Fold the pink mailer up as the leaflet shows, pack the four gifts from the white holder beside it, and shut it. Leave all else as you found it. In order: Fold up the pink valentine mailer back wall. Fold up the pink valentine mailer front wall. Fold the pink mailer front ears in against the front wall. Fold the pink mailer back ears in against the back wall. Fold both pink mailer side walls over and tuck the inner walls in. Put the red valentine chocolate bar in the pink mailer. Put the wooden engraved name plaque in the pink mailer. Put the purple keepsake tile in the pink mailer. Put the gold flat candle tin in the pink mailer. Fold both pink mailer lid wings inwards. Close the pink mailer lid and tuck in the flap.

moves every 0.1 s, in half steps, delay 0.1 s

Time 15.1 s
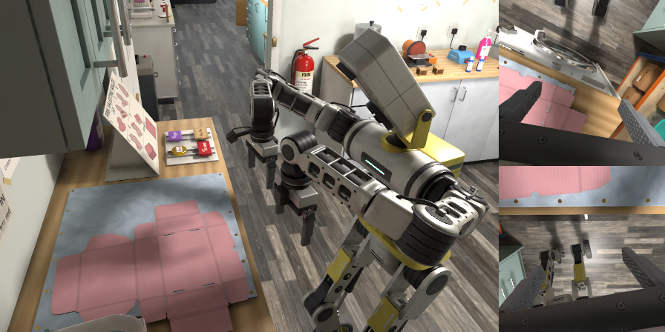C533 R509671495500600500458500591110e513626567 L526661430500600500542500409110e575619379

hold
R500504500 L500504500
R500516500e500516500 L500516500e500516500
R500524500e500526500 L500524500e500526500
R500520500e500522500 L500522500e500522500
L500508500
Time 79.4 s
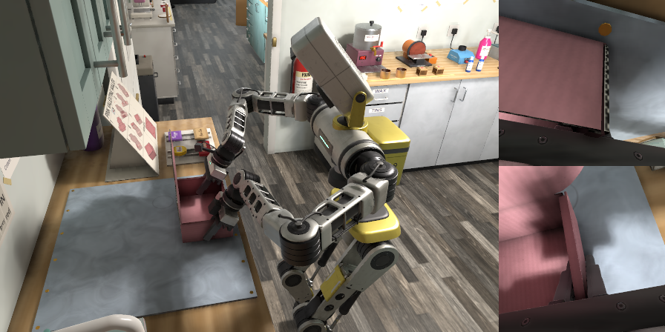C533 R457709528445583489481500598013e495659605 L469709473445583490520501402012e527657413

R525432504 L518440503
R551400516497502508523 L543416510501500506500
R540410550496518499500 L549418502512494494500
R509436582493536490510e515480524 L534430488525486484504e529464472
R487466598491550486500e534480551 L515450476538478476500e539480464
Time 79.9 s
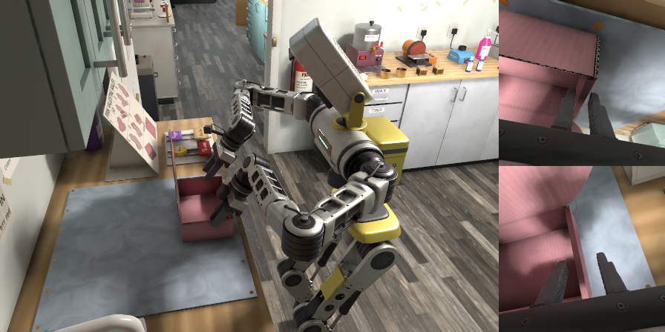C533 R465692533443582491486501599043e497652610 L476694473445583491521503402019e529650410

R480490603489558484504 L501466468546474469500
R481504598488562483500 L494476465550472467500
R486514592489562482504 L492478464550472467503
R486516592489562482500 L492478464550474467500
R484514591490562483504 L494476465548474469500
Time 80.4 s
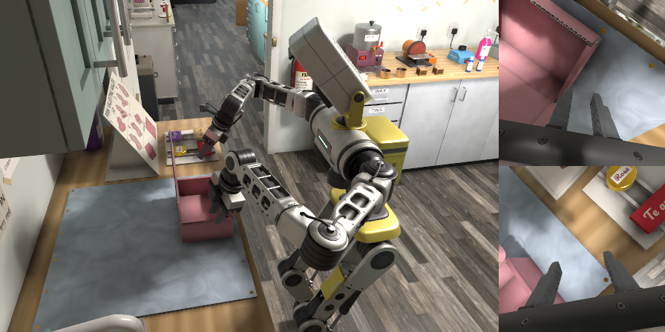C533 R460689559456589510538509592061e506650622 L477684465469593517548531418026e540649402

R486514589490562483500 L492478467548472469500
R486514589490562483504 L491478466548472466503
R486514589489562484500 L486478469548474466500
R486514589489560484503 L479478474548474469500
R488514583489556484500 L474480481548474469500
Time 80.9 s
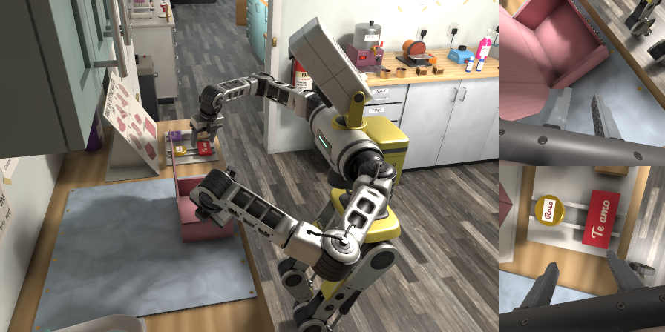C533 R457692581478596519581507559069e512651628 L475678457486585550574542448029e544653399

R490512573492550487500 L468480486550472467500
R493508542496530492500 L464480491548472466500
L463480492547474468500
R500500500 L462478491548474469500
R500500500 L462480491548472469500
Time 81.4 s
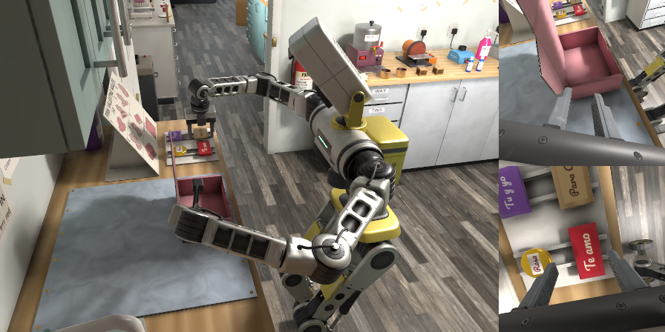C533 R454694598497599517598500521072e514652630 L466671452491554584595528491029e541658401

L460480493548472469500
L465480494546474469500
L478488496529484482500
hold
L500500500
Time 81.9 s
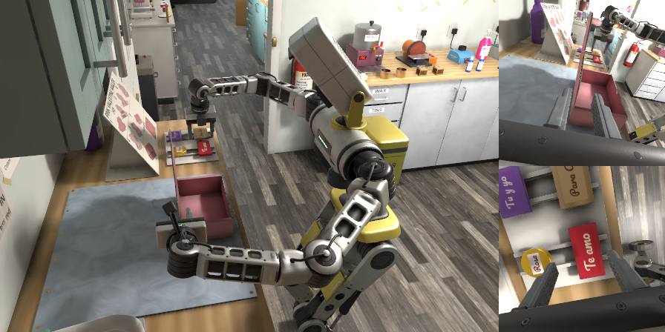C533 R454694598496598517598500522072e514652630 L457666450481521596598500519029e538664404

L500500500500500500500
hold
hold
R506542502500502500500
R510580503
R509572502500502500500e511512508
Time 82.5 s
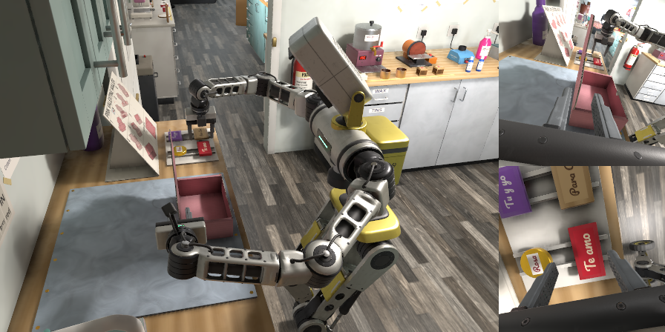C533 R455697598496598517598500521072e515653630 L456666450481520596598500520029e538664404

R504538501
R502514501
hold
hold
R500500497500500500473
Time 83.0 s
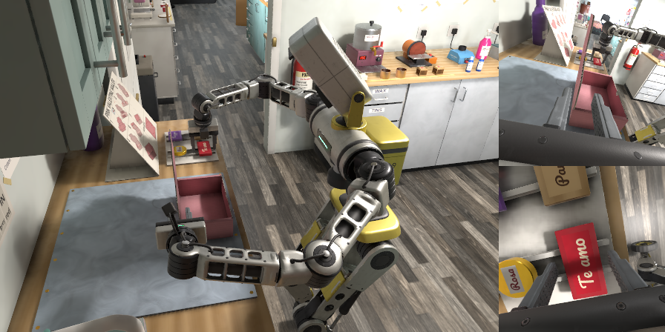C533 R456708598496598517598500520072e516655631 L456666450481521596598500520029e538664404

hold
R500500500
hold
hold
R500500500500500500494
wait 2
R500480500
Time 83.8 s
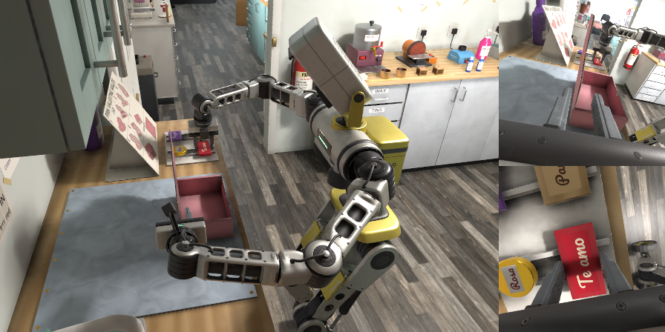C533 R456708598496598517598500520049e516655631 L456666450481521596598500520029e538664404

R500456497500498500500
R503426480500490500500
R506412455500480500500
R508432429500460500500
R510464413501442498500
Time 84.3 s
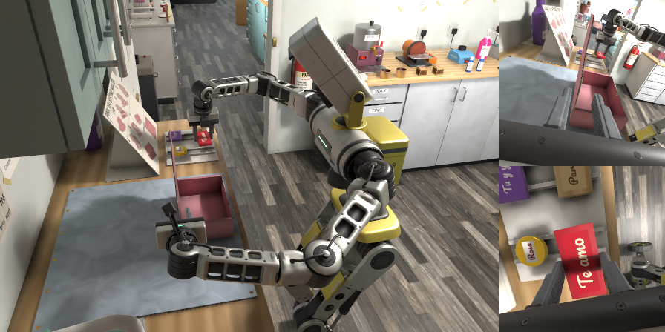C533 R457694594495598517596501528049e514651630 L456666450481521596598500520029e538664404

R510484407501434498500
R510490407500432500500
R511494406498432499500
R511494406498432499500
R510492407500434500500e467492460
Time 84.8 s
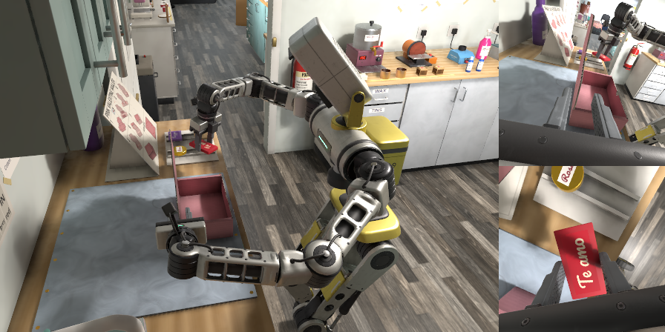C533 R460688567486598511559500581049e505650622 L456666450481521596598500520029e538664404

R511492406500434500500e466488455
R512494397500436500500
R511498388500442500500
R508500379498456499500
R508502376498472499500
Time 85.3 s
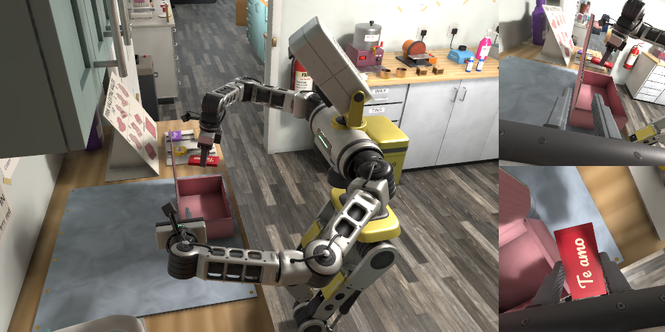C533 R463687539483598501504499600049e495648607 L456666450481521596598500520029e538664404

R509504374499480502500
R509506374499484502500
R508506376499486502500
R508506379499486502500
R508504393499486502500
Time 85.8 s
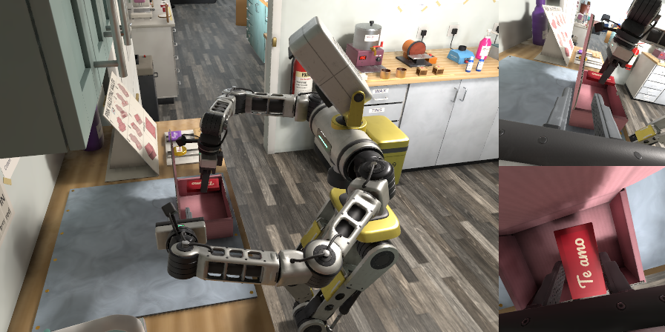C533 R465688505483599498487499599049e487648578 L456666450481521596598500520029e538664404

R505502414500488500500
R502502451
hold
R500500500497500500500
L500500500
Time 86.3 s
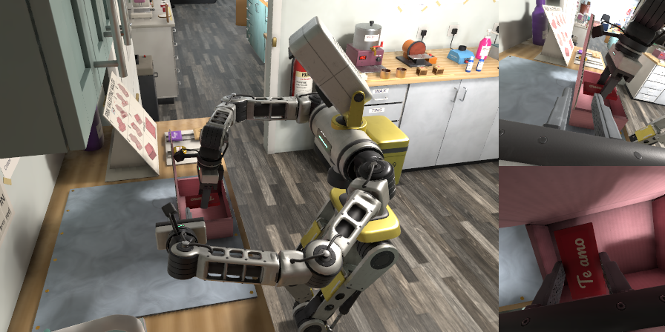C533 R466689489483598497480499598049e487647561 L456666450481521596598500520029e538664404

R500506500
R500536500
R500568500500502500500
R500584500
R500580500
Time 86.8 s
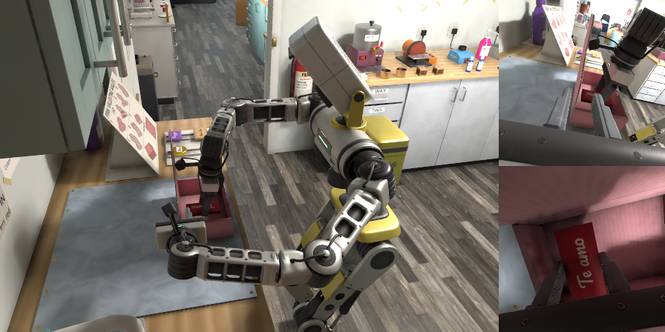C533 R466699489483599497481500598049e487651562 L456666450481521596598500520029e538664404

R500558500
R500534500500500500513
R500514500
hold
hold
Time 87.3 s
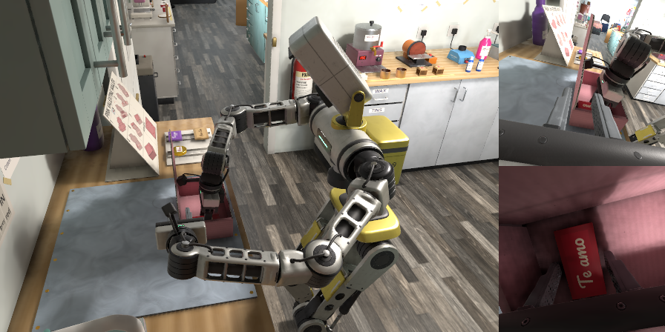C533 R466710489483599497481500598062e487657562 L456666450481521596598500520029e538664404

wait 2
R504446501
R508396506
R507386530500504500500
R502410564500508500500
R494448595500512500500
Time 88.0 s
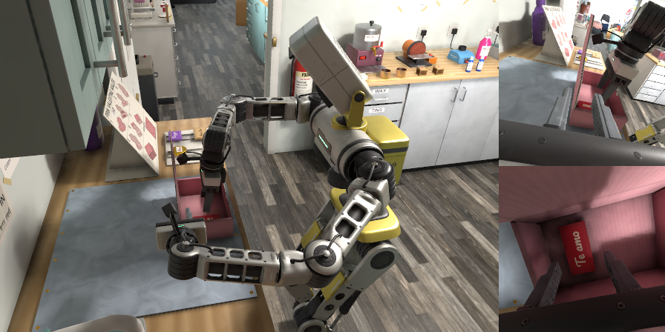C533 R468691494483598497482500598062e487649565 L456666450481520596598500520029e538664404

R490482617500516500500
R487498628501516498500
R487502630501516498500
R488502629501518498500
R487502628501520498500
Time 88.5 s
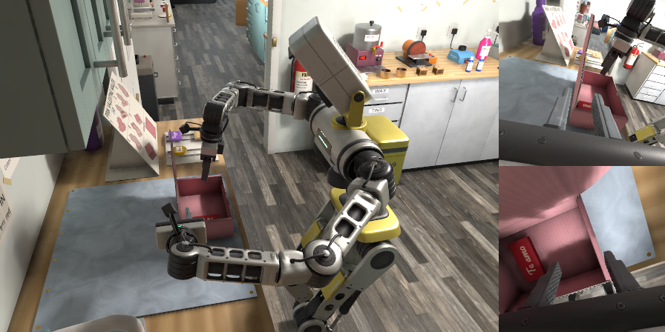C533 R465686526482598499496500600062e489647592 L456666450481520596598500520029e538664404

R485504626501528498500
R482508627500536500505
R481510626500546500500
R478512626501552498500
R478512626503554500500
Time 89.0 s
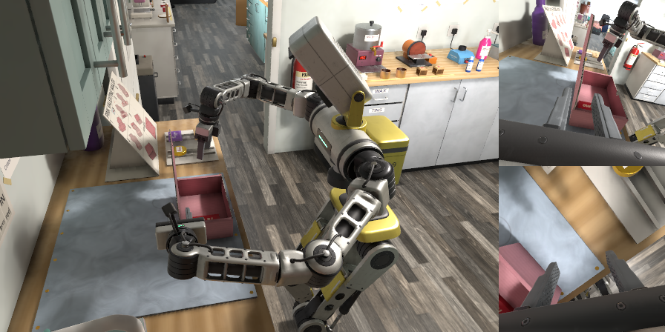C533 R460688560483599504529501596067e502649617 L456666450481521596598500520029e538664404

R478512626502556501505
R478510626500556500500
R476510625500554500503
R476512625502554501500
R479512624502556501503
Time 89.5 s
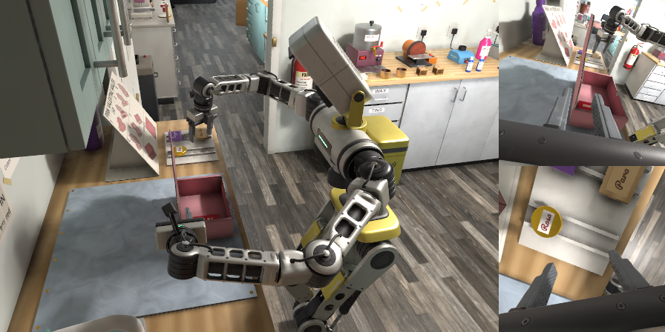C533 R454691591487599511569500572075e515651630 L456666450481521596598500520029e538664404

R479512624500556500500
R479512622500552500500
R481510608501546498500
R484506588503538500500
R491504548502522501500
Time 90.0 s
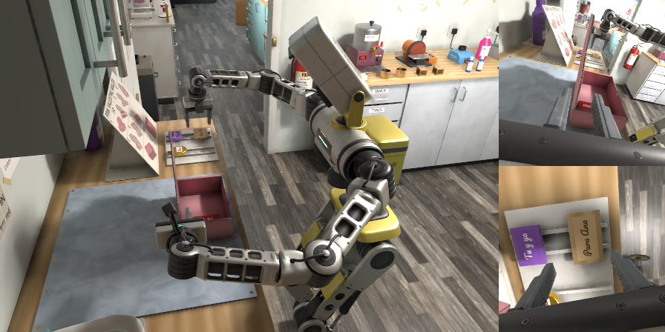C533 R448694626496599516596499527078e520652634 L456666450481521596598500520029e538664404

R496502515502506501503
hold
hold
hold
hold
R504542501
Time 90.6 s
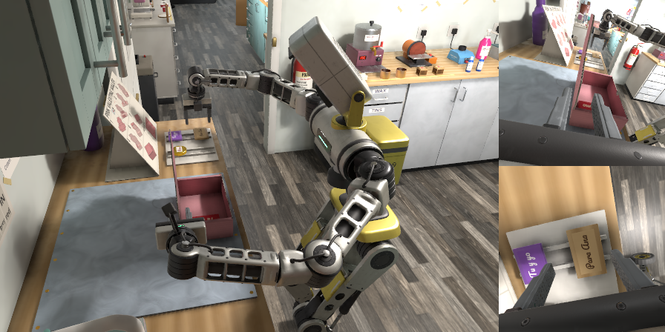C533 R448694630497598517598500521081e519652634 L456666450481521596598500520029e538664404

R509580502
R509572502
R506538499
R503514500
hold
